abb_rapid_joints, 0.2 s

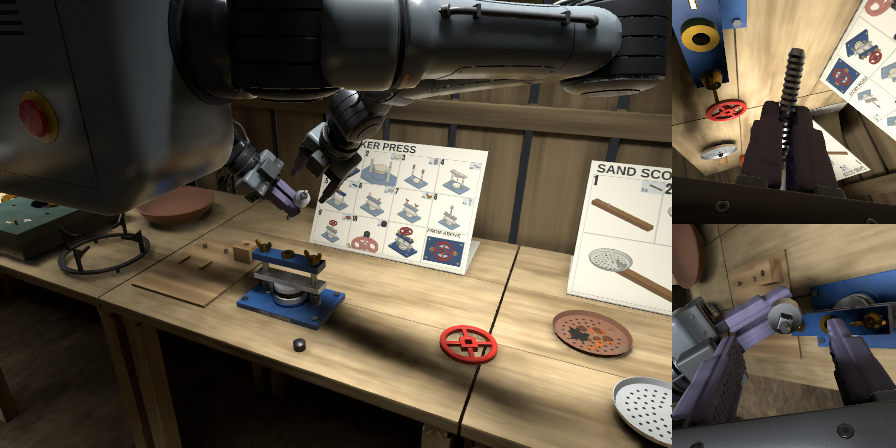R joints 86 58 -103 137 -36 -22 -19, 389 -71 287, 34 59 -73, 0 -78 -63, 64. L joints 61 42 -86 121 -38 -30 44, 423 -8 212, 34 -60 -73, 91 -1 42, 11. Torso joints 765. Base. Camera -368 -486 595, 82 40 -42, 43 -90 -2
T_ROB_R: MoveAbsJ [86.1,58.3,-102.9,137.4,-36.1,-22.1,-18.7], vmax, fine, tool0;
T_ROB_R: g_MoveTo 63.9;
T_ROB_L: MoveAbsJ [61.1,42.1,-86.4,120.7,-37.7,-30.0,44.1], vmax, fine, tool0;
T_ROB_L: g_MoveTo 10.6;
Set_torso [765.5];
Set_base [0.0,0.0,0.0];

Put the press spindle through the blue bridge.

T_ROB_R: MoveAbsJ [84.6,56.8,-103.2,135.9,-34.6,-23.1,-20.7], vmax, fine, tool0;
T_ROB_R: g_MoveTo 47.9;
T_ROB_L: MoveAbsJ [61.1,42.1,-86.4,120.7,-37.7,-30.0,44.0], vmax, fine, tool0;
T_ROB_L: g_MoveTo 0.3;
Set_base [0.1,0.1,0.0];
